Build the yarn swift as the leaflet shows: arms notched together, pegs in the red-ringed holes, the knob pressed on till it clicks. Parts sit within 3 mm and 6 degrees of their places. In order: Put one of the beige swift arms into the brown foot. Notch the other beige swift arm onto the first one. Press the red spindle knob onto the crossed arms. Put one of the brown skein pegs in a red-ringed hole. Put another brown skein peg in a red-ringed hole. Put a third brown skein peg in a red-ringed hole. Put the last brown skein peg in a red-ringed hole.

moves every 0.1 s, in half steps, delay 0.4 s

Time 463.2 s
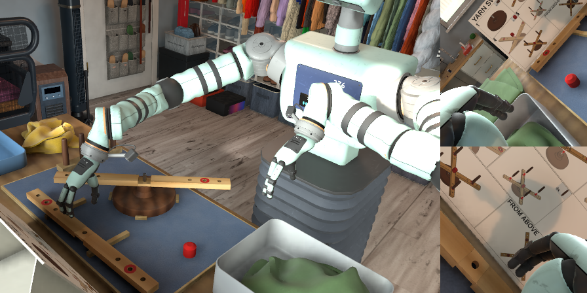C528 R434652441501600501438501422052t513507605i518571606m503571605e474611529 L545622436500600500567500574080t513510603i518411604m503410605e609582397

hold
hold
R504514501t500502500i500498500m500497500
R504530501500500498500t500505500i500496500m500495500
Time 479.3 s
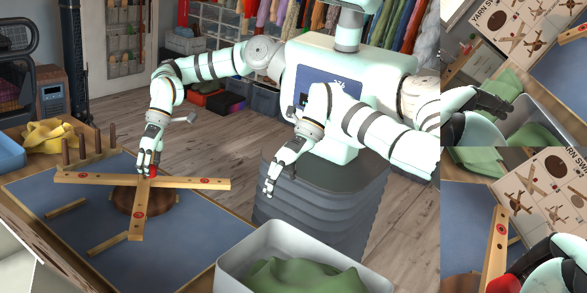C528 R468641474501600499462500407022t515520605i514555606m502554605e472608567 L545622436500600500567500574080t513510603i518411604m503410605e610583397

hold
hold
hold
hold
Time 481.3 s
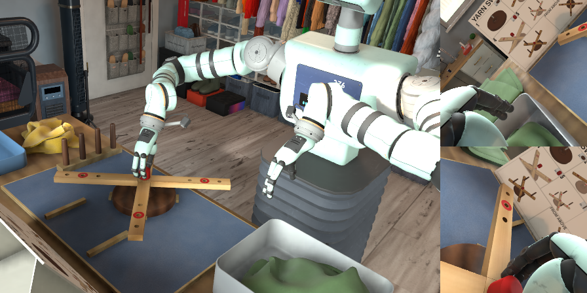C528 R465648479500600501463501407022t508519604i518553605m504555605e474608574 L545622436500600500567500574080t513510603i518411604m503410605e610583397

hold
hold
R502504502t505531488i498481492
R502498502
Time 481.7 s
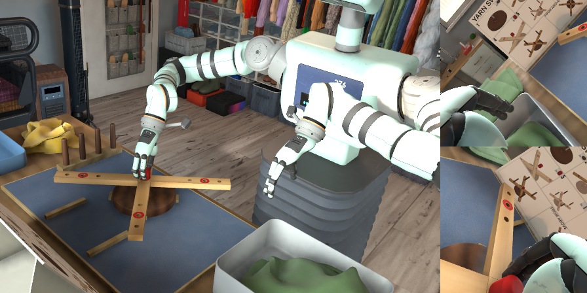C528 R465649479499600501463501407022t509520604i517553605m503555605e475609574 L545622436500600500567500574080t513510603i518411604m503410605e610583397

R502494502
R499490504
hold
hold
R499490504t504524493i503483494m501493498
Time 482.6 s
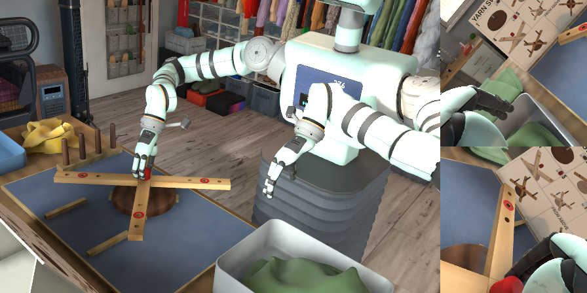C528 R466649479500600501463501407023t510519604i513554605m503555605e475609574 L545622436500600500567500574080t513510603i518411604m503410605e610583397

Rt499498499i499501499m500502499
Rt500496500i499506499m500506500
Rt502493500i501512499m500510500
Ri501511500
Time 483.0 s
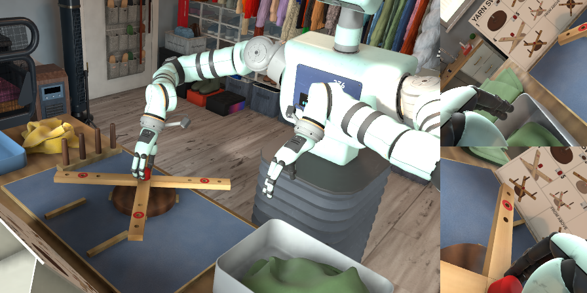C528 R465648479500600501463501407027t510517605i514556606m503557605e474608574 L545622436500600500567500574080t513510603i518411604m503410605e609582397

Rt502497500i503506500m501505500
R502494500t502503500i504498500m501498500
R502480500t501509500i503496500m501498500
R500462502t501503500i502499500m500499500
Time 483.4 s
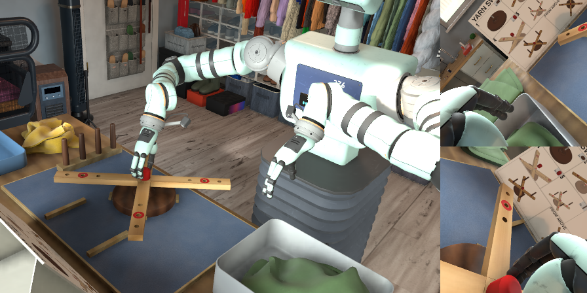C528 R465648479500600501463501407036t510513604i513562605m503562605e474608574 L545622436500600500567500574080t513510603i518411604m503410605e609583397

R480454513t501506500i500497500m500499500
R458456524500504500500t500499500i500499500
R450470527500516500500
R448482527500528500500
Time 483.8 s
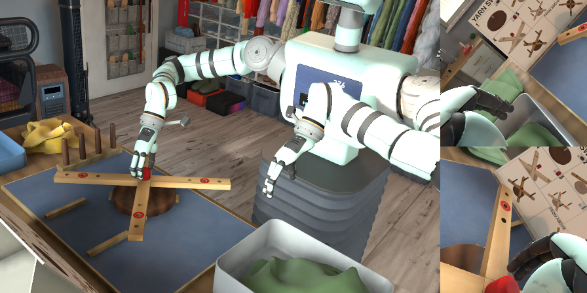C528 R465647479500600501463501407042t512512604i517566605m503566605e474607574 L545622436500600500567500574080t513510603i518411604m503410605e609583397

R443490530500534500500
R437492533500534502500
R430492537500534502500
R426492540500536502500
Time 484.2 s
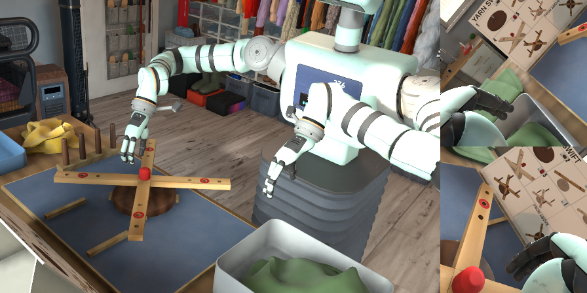C528 R459639482500600501460501408035t513516604i517564605m503564605e473600577 L545622436500600500567500574080t513510603i518411604m503410605e610583397

R421492541500536502500e500500500
R421492541500534502500
R426494540500534502500
R430494537500536502500
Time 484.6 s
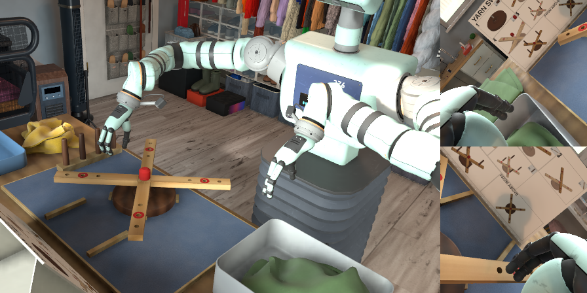C528 R443637490501600501436501423036t513515604i517564605m503564605e473596580 L545622436500600500567500574080t513510603i518411604m503410605e610583397

R437496533502536502500
R443498530502534502500
R448498527500528502500
R450502527500522502500
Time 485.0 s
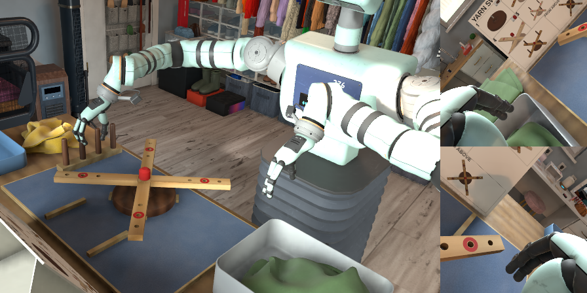C528 R425636498501600500418501442036t513515604i517564605m503564605e473595581 L545622436500600500567500574080t513510603i518411604m503410605e610583397

R456506522
R469512518502504502500
R484508510
hold
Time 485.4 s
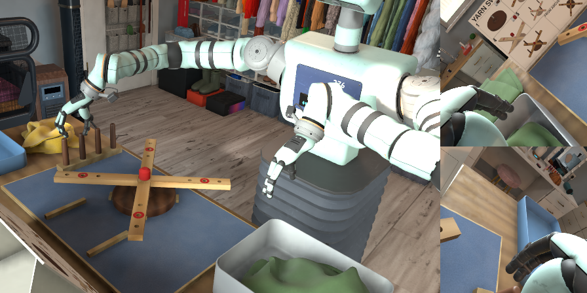C528 R411637505501600500407501464036t513515604i517564605m503564605e472596578 L545622436500600500567500574080t513510603i518411604m503410605e610583397

hold
hold
R502522498t500502500i500499500m500499500
R502546498t500504500i500496500m500496500
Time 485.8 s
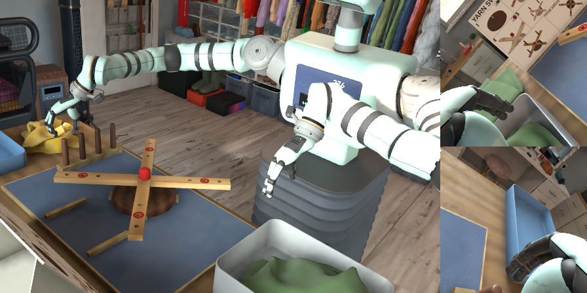C528 R404639509501600500405500470036t513515604i517564605m503564605e472597575 L545622436500600500567500574080t513510603i518411604m503410605e610583397

R504554499
R504550501t500504500i500496500m500496500
R504534501t500503500i500499500m500499500
R504516501t501516496i500491498m500496499
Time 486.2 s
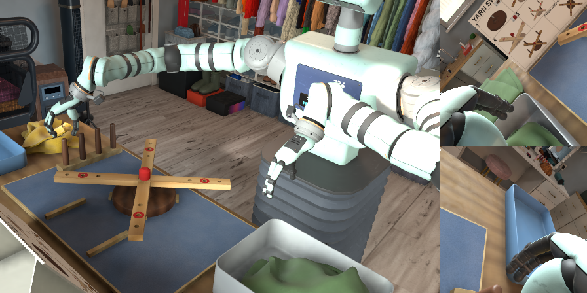C528 R404641509500600500405500470036t513515604i517564605m503564605e472599575 L545622436500600500567500574080t513510603i518411604m503410605e610583397

R504504501t500501500i500499500m500500501
Rt501512497i500492498m500495499
Rt499493502i500503502m500500501
Ri500503501
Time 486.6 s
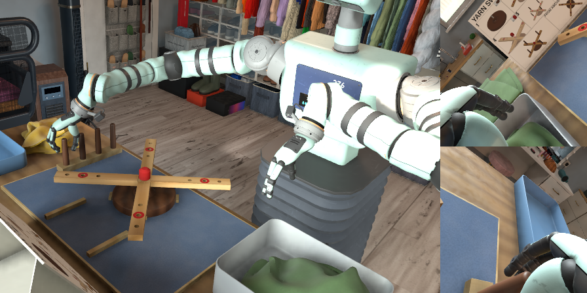C528 R403652508500600500405500470028t513519604i517559605m503560605e473604574 L545622436500600500567500574080t513510603i518411604m503410605e610583397

Rt500497502i500496502m500493501
Rt501504500i500495500
Rt501506500
hold
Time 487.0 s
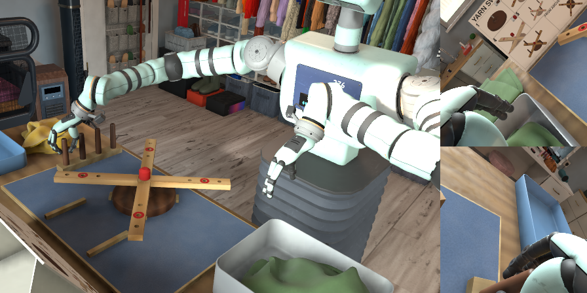C528 R404653509500600500405500470015t513528603i517554604m504557605e473604574 L545622436500600500567500574080t513510603i518411604m503410605e610583397

Rt500504500
Rt500506500i501498500m500498499
Rt500507499m500498498
Rt500508499i501497500m500497498
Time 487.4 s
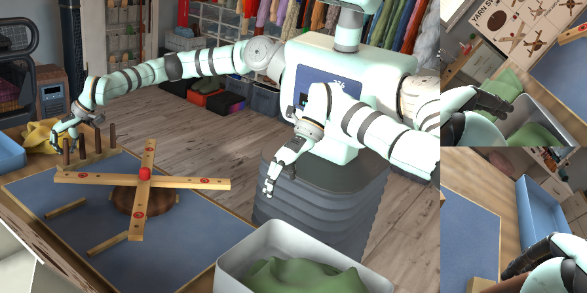C528 R404653509500600500405500470014t513525604i517552606m503551606e473604574 L545622436500600500567500574080t513510603i518411604m503410605e610583397

Rt500508498i500496499m500496497
Rt500508497i499496498m500495497
Rt499507496i498495497m500494497
hold
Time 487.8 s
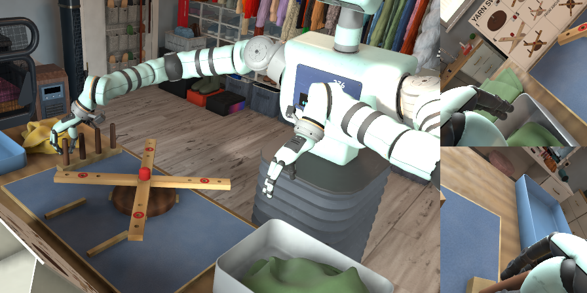C528 R404653509500600500405500470011t513528605i518552606m503551606e473604574 L545622436500600500567500574080t513510603i518411604m503410605e610583397

hold
R502476500
R504454499
R509432493
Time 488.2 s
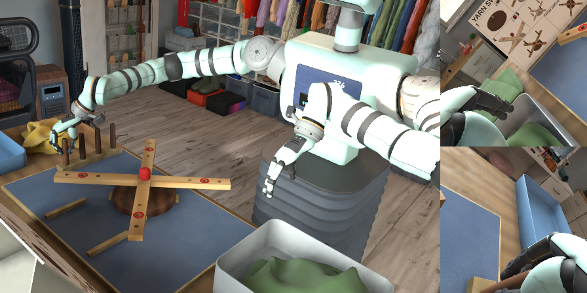C528 R404653509500600500405500470009t513529605i518551605m503551604e473604574 L545622436500600500567500574080t513510603i518411604m503410605e610583397

R516420484500498500500
R538434461500494500500
R559456440500488500500
R569472429500480500500
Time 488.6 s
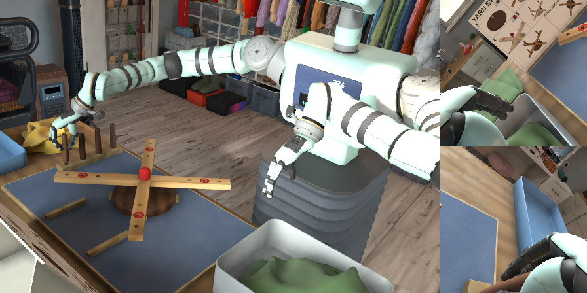C528 R404649508500600500405500469010t513528604i517551604m503550604e472602574 L545622436500600500567500574080t513510603i518411604m503410605e610583397

R572480423500472498500
R574486424500470498500
R574488424500472498500
R574490422498476498500
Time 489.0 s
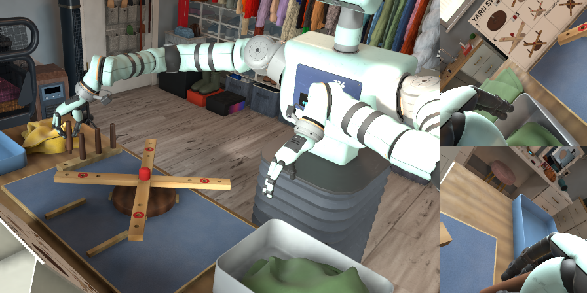C528 R411636501499600500406500465010t513528604i517551604m503550604e471598573 L545622436500600500567500574080t513510603i518411604m503410605e610583397

R576492422498478500500
R576492422500476500500
R574492422500476498500
R574494422500474498500
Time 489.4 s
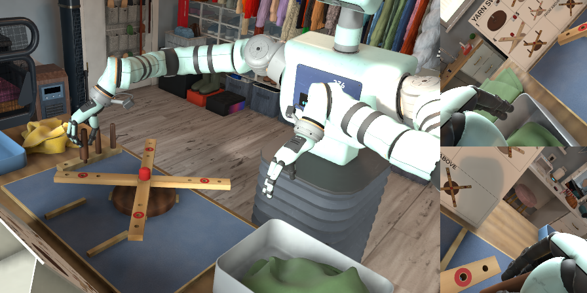C528 R427633484500600501416500446010t513528604i517551604m503550604e470599567 L545622436500600500567500574080t513510603i518411604m503410605e609583397

R574494424498472500500
R573496426498470500500
R571498427500470498500
R566500433500478498500
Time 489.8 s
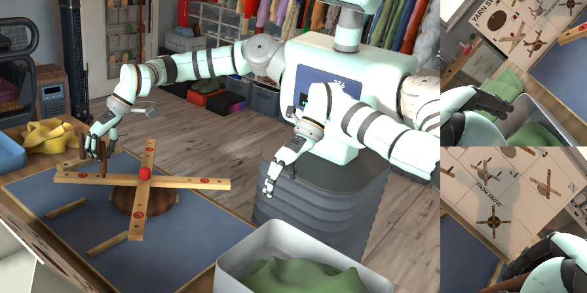C528 R443632467500600501426501432010t513528604i517551604m503550604e469603555 L545622436500600500567500574080t513510603i518411604m503410605e609582397

R559504440498488500500
R540510459
R525514477
R513508492
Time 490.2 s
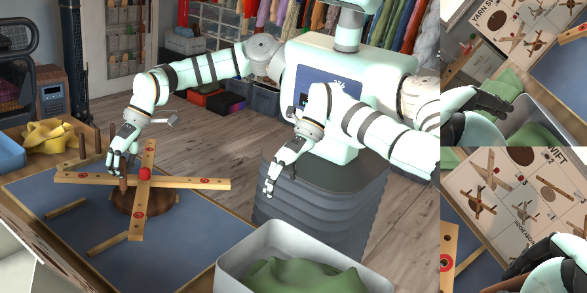C528 R459632450501600501443501418010t513528604i517551604m503550604e470605542 L545622436500600500567500574080t513510603i518411604m503410605e609582397

hold
hold
hold
hold
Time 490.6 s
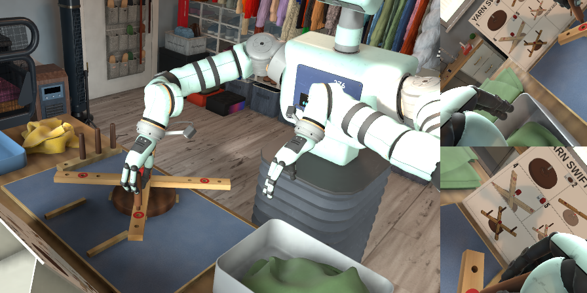C528 R468635441501600501447501415010t513528604i517551604m503550604e472608533 L545622436500600500567500574080t513510603i518411604m503410605e609582397

hold
hold
R500496502
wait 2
R502498500
hold
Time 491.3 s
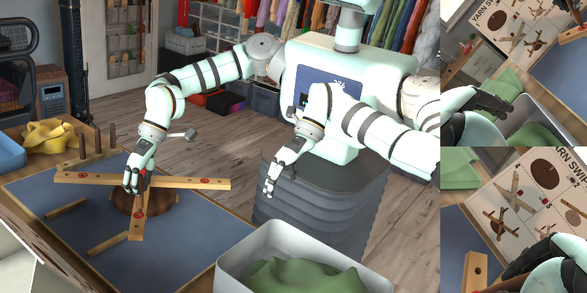C528 R469636440501600500447501415010t513528604i517551604m503550604e472608532 L545622436500600500567500574080t513510603i518411604m503410605e609582397

R502498500499500504500
R504498501499500510500
R504498501500500512500
R502498500501500510500
R502498500499500506500
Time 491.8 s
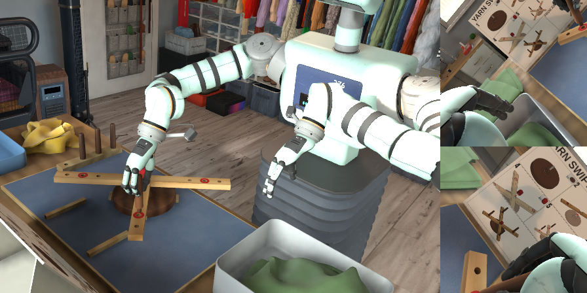C528 R468636440501600500447501415010t513528604i517551604m503550604e472608532 L545622436500600500567500574080t513510603i518411604m503410605e609582397

hold
hold
hold
R502496500501500496500
